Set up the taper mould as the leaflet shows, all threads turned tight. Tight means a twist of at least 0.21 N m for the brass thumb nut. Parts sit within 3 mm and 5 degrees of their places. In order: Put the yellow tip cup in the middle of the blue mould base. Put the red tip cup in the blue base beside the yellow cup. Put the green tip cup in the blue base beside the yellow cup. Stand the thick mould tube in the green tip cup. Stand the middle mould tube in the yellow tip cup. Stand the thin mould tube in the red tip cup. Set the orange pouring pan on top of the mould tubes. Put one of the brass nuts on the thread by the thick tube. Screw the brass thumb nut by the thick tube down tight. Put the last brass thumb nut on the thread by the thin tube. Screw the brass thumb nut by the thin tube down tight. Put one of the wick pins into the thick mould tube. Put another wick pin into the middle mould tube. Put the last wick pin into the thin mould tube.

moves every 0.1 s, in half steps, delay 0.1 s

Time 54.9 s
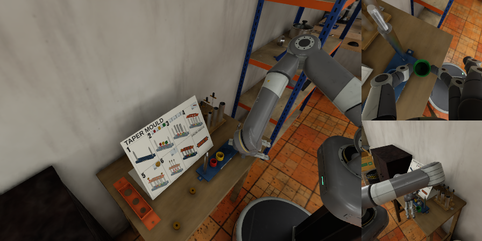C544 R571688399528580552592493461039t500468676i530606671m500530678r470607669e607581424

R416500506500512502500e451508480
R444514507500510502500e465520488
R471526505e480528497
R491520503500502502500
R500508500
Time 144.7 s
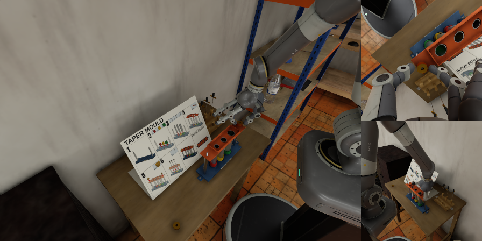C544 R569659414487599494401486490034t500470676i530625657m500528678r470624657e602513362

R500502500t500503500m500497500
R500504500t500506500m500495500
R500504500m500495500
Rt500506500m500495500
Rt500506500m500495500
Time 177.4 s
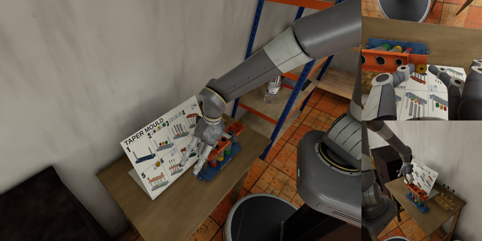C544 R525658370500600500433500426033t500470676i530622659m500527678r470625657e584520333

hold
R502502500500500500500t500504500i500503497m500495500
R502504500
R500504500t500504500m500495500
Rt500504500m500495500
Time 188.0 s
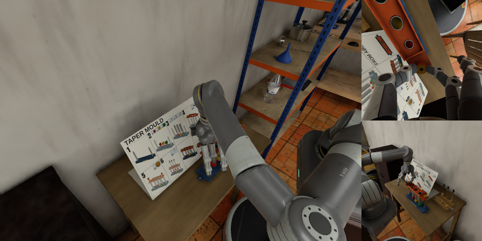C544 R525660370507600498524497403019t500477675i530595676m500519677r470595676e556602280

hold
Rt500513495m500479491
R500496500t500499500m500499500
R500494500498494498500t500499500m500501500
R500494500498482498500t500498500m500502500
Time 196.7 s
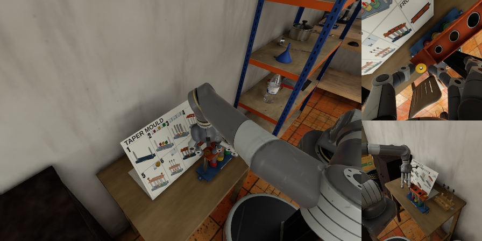C544 R525659370513599507596486523033t500471675i530612666m500527678r470614666e564571281

R500500500495394495500i500510493r500508494
R502500500495396495500i500506495r500504496
R502498500495396495500
R502498498495394495500i500502498r500503497
R502500498495394495500r500503497
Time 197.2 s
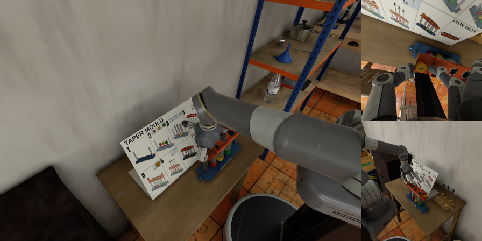C544 R525659370508599512530486594034t500471676i530624658m500527678r470620661e572550288

R502500500495394493500r500503497e531430548
R502498502495394493500i500502498r500503497
R502498500495396495500r500503497
R502500500495396495500r500503497e527436573
R502500502495394495500i500503497
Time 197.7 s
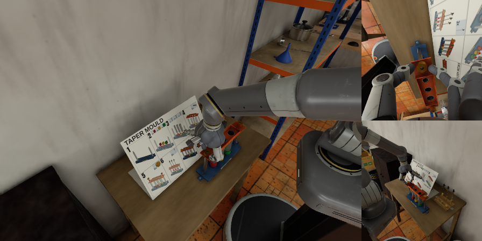C544 R525659370500599511435492575033t500471676i530623659m500527678r470619662e580531305

R500500502493394495500r500503497e519454580
R500498502493394493500r500503497
R500498502495394493500
R500498500495394495500r500505496e510476564
R502500502493396495500r500506495
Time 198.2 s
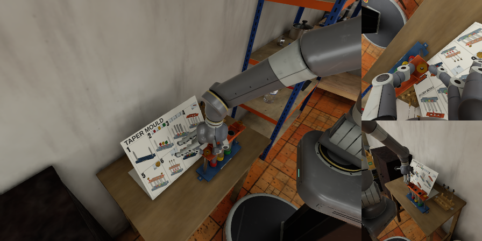C544 R525659370498600505401499483033t500471676i530622659m500527678r470615665e584521326

R500502502493396493500r500505496
R500502502495402495500t500499500r500505496e496496540
R500502502496438497500r500505496
Rt500498500r500505496
hold
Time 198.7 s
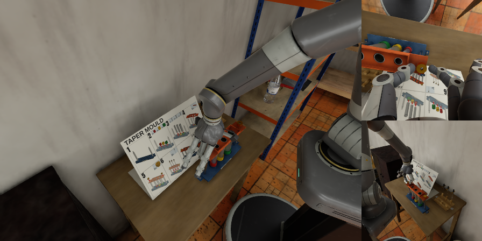C544 R525659370501600499442500418032t500472676i530622659m500527678r470622659e584520334

hold
R502502500t500504501i500502498m500494500
R502506500
Rm500494500
Rt500505500i500503497m500494500
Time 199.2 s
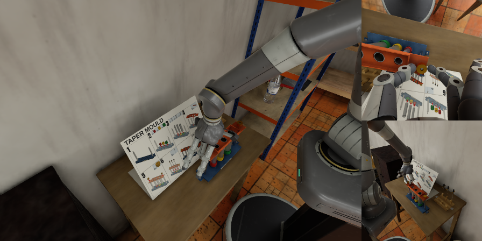C544 R525660370501600499442500419025t500475676i530622660m500523679r470623659e583520334

Rt500509497i500502498m500485495r500500499
R500500500500508500500t500519492i500498501m500471486r500497503
R500500500502544502500t500527487i500495504m500459477r500494505
R500500500505584505500t500521491i500493506m500467484r500492506
R500498500507604505500i500494504m500468485r500491506e500510449
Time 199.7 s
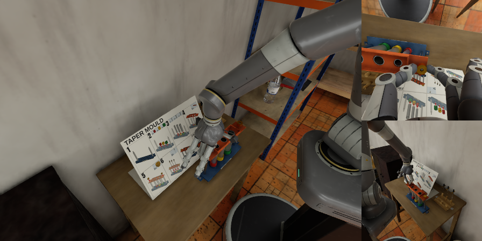C544 R525660370500600500424500435020t500477675i530614666m500521678r470618663e583520331

R500498500505608505500t500523489i500496503m500463480r500492506
R500498500505608505500t500525489i500496503m500461479r500492505e493520434
R502498500507608505500i500495503r500493505
R502500500509610506500i500498501r500497502
R502500500507612505500r500498501e482548414
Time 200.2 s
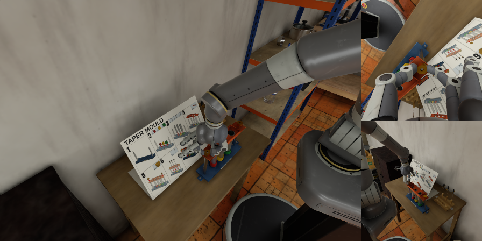C544 R525660370498600508405496531020t500478675i530606671m500521678r470606672e581527313

R502498500507612507500t500524489i500497501r500502499
R502498500507612507500
R502498502507612505500i500495503e470576420
R502498502507612505500i500494503m500460478
R502498500507612505500
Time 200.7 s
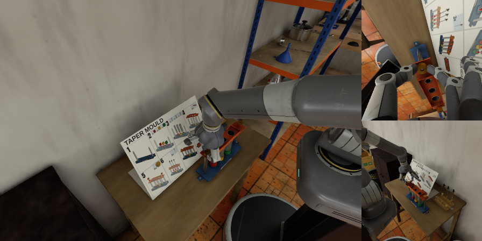C544 R525660370504599513482488598019t500478675i530602673m500521678r470606672e574545291

R504498503507610505500
R504500503507610505500t500523490i500497501e468584458
R504500501507612505500i500497501
R504498501505612505500
R504500501505612505500
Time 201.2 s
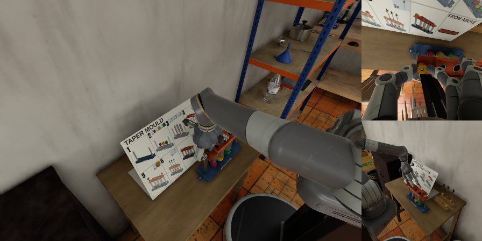C544 R524660370511599510577485562019t500479675i530596676m500521678r470606672e565566281

R504500501506612503500e472576487
R504498501506612503500
R504500501505612505500
R504500499505610505500
R504500499504576503500
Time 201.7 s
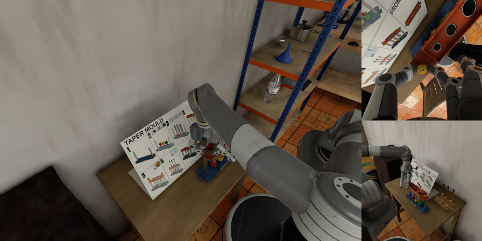C544 R525660371512599503592490463020t500477675i530595676m500521678r470606672e559586280

R499500494500532500500
hold
hold
R495498491t500515494m500476489r500501499
Rt500503499m500496499r500501500
R495496491498494500500t500499500m500501500r500501500
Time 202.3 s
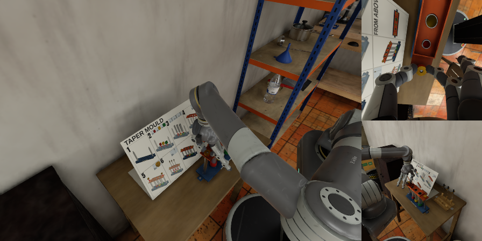C544 R526660371512599502581491442019t500477675i530595676m500520678r470605672e558588280

R495494493496486499500t500498500m500502500
R499496496496466497500t500497499m500502499
R502498500496446497500t500496499i500505497m500505499r500503498
R502500498496438497500t500495500i500516491m500505500r500511492
R500502498496444497500i500520488r500510493
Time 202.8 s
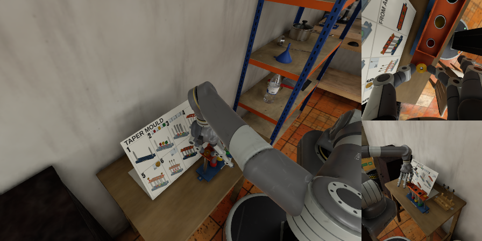C544 R525659370513599503595489470030t500472675i530598674m500525678r470607671e560580280

R500502500498466498500t500499501i500519488r500514489e507488497
Ri500514490r500510492
R500500500500498500500i500509493r500508493
Ri500505496r500505496
hold
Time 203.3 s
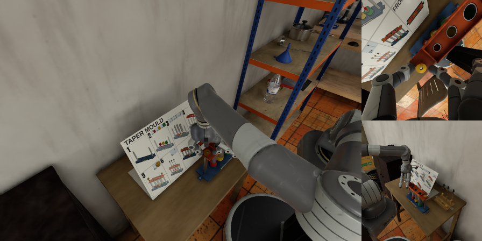C544 R525660370513599505599487491034t500470676i530622659m500528678r470621660e561578280

Rt500504500i500502498m500496500
R500502500t500505500i500501499m500495500
R500504500t500505500m500495500
Rt500505500m500495500
Rt500499500m500495500
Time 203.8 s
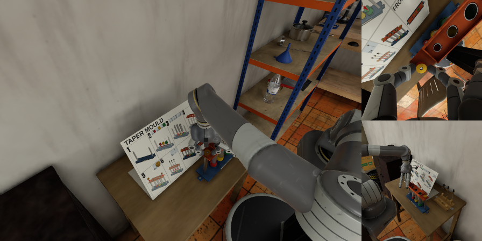C544 R525660370513599505599487490025t500474676i530625657m500523678r470624657e561579280

Rt500499500m500499500
R500500502500504500500t500510497i500497503m500486495r500498502
R500500502502524500500t500521492i500493506m500472487r500494505
R500500502504544503500t500528488i500493506m500461479r500493506
R500500500502534502500i500492506r500492506
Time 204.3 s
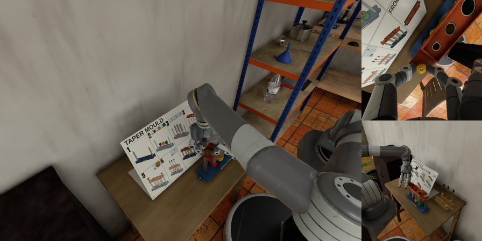C544 R525660370513599504596488474020t500477675i530619662m500520678r470620661e560582280

Ri500492506m500460479r500492506
Ri500492506r500492506
Ri500492505r500492505
Rt500520492i500495503m500469486r500495503
R502498502t500507498i500501499m500489497r500501499
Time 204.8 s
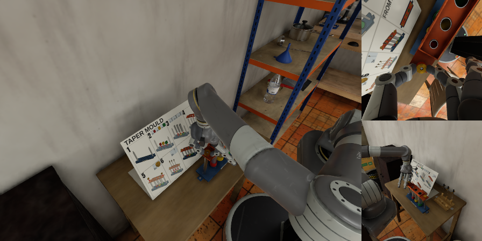C544 R525660370513599503595489470020t500477675i530608670m500520678r470608670e559582280

Rt500499500i500506496m500501500r500506496
R502496502t500498500m500502500
R502496502t500497500i500503498m500503500
R502494500t500497499m500503499
R500486500t500495500i500506496m500505500r500506496
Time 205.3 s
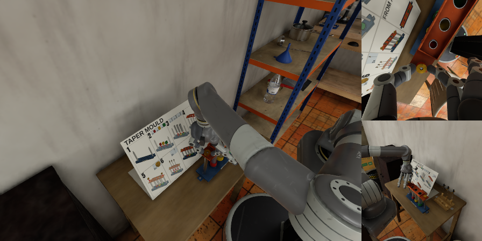C544 R525659370513599503594489469028t500473676i530613666m500524678r470613666e560582280

R500466500t500495500i500508494r500508494
R500446500t500498500i500508493m500503500r500508493
R500436500i500505496r500505496
R500438500i500503497r500505496
R500462500r500503497
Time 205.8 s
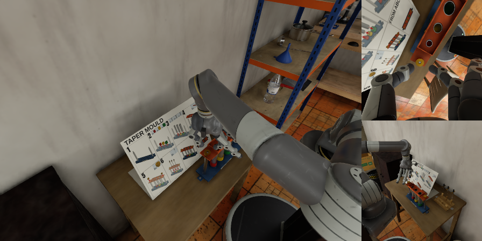C544 R525645370513599503594489469036t500469676i530620661m500528678r470621660e562572281

Ri500505496r500504497
Ri500503497
hold
Ri500505496 B499500500
B491500500
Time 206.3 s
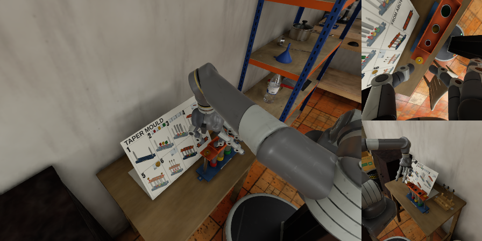C544 R525644370513599503594489468036t500469676i530617663m500528678r470624657e563571281

Ri500507494 B477500500
B463500500
B452500501
B446500501
B447500500
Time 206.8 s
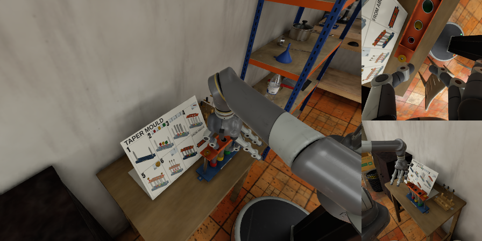C544 R544644362513599503594489469036t500469676i530625657m500528678r470624657e582571273

B453500500
B463500500
B478500500
hold
hold
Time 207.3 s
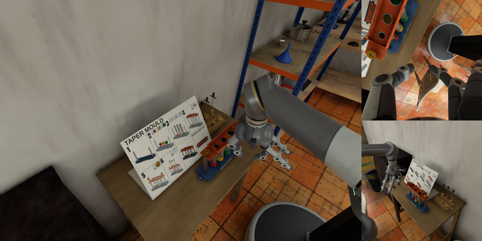C544 R560644354512599503594489469036t500469675i530625657m500529678r470624657e597571266

hold
hold
hold
hold
R494486523502498498500t500502500m500498500
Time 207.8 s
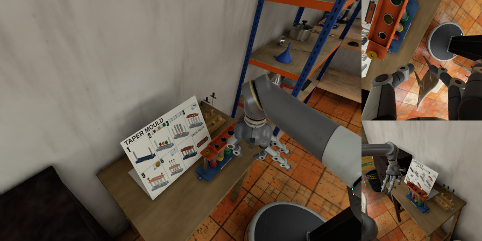C544 R559644355513599503594489469036t500469675i530625657m500529678r470624657e597571266

R490472549506496499500t500504500m500495500
R481470576510494500500
R479478594512492498500t500504500m500495500
R476482599512492498500t500504500
R476486599512492500500t500505499i500499501m500491497r500498501
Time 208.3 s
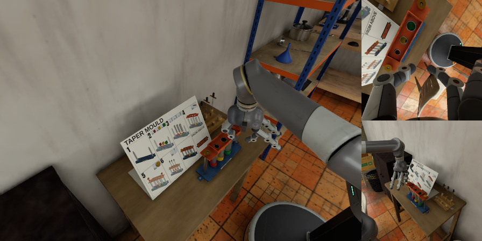C544 R554638376514598512596489473025t500474675i530625657m500523678r470624657e587570279

R478488600512494500500t500502500i500500499m500499500r500501500
R477492602512492500500t500505499i500499501m500492498r500499501
R475494601512492500500t500510497i500496503m500484495r500496504
R477496602512492502500t500499501i500504497m500503501r500501500
R477498602514492502500i500503497
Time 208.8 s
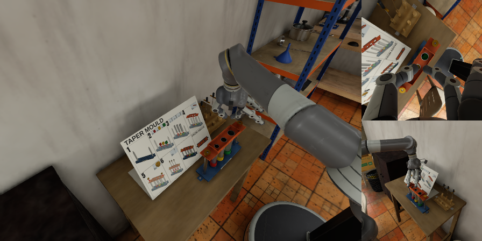C544 R547635404514596523597491479005t500481674i530621660m500510675r470622659e577572297

R476500599514492500500t500495502
R476504599514492500500
R475508601514492502500e475534565
R477510602516490503500
R478514600516490503500
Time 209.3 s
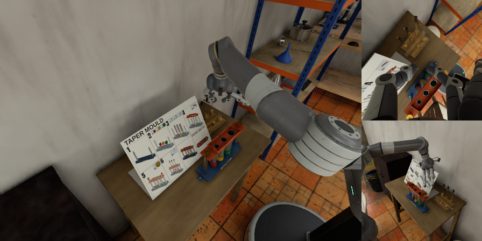C544 R541636432512593535599493486021t500477676i530624657m500521678r470624657e570579316

R476520597518490503500
R476528595518488503500
R479538590520486503500
R481544580522488504500
R487548555516492503500
